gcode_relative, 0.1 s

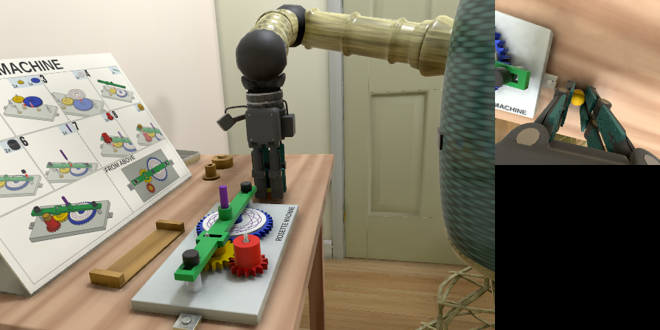R 484 91 23, 0 0 -100, 10 -99 0, 21. Camera 272 726 268, 36 -89 -29, -93 -35 -8

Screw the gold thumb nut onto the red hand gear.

G91 G1 X-2.1 Y1.6 Z6.3 A0.0 B0.0 C1.0 S12.9
